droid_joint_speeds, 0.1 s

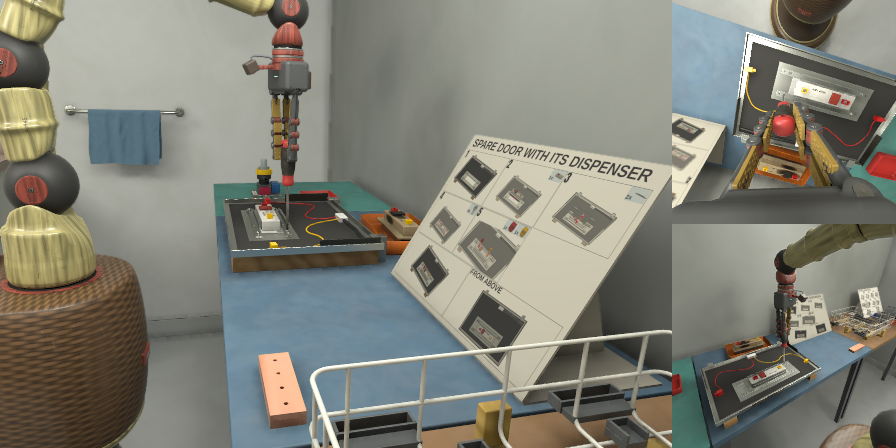R joints -3 -6 20 93 -1 73 -19, 509 25 184, 0 -1 -100, -38 92 -1, 30. Torso joints 80. Camera 431 -1037 301, 17 95 -25, 99 -17 2

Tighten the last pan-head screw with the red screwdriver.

[0.00, 0.03, -0.01, -0.03, 0.01, 0.03, 2.14, 1.00, 0.000]
